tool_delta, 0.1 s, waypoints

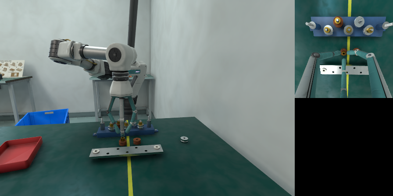R -97 276 577, 0 100 0, 93 0 -37, 24, tips 0 -18 199, 16 9 200, -16 10 199. Base. Camera 329, 0 24 97, 100 0 0

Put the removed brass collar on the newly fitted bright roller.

R499500524t500500500i500500499m499499500 B500500500
